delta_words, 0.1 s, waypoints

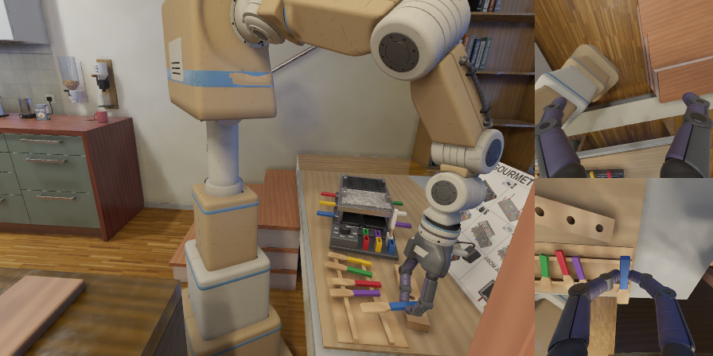R 282 410 427, -13 99 -1, -4 -1 -100, 7, tips 0 -12 145, 0 12 146. L -225 335 1293, 0 100 1, 27 -1 96, 126, tips 0 90 136, 0 -90 137. Base. Camera 515, 1 35 94, 100 -3 0

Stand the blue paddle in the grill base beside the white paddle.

R right 3 up 91 away 15 cw 3 tipright 18 close 7t500520490i500470483 L left 1 away 1 tipaway 0 close 1t500501499i500500500 B500500501
